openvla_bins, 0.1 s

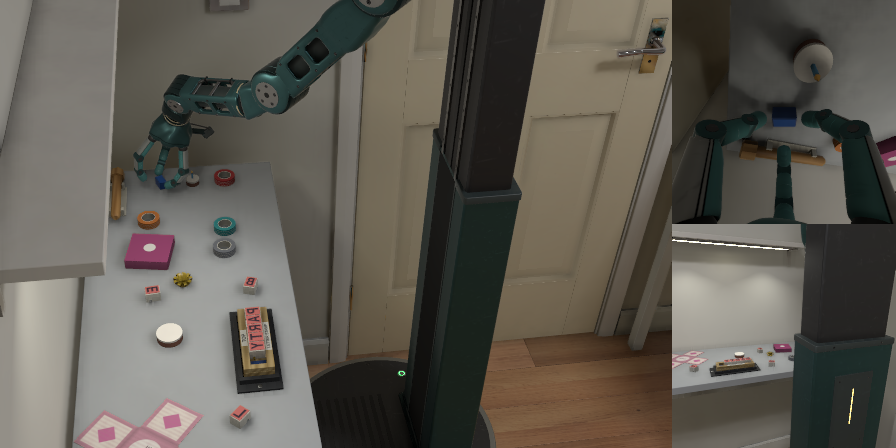R -401 -108 2086, -35 84 42, 5 46 -89, 48, tips 0 -32 153, 28 16 153, -28 16 152. Base. Camera 1258, 3 -78 -62

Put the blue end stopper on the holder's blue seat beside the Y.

128 128 129 128 128 128 83 128 128 128 128 128 128 128 128 128 128 128 128
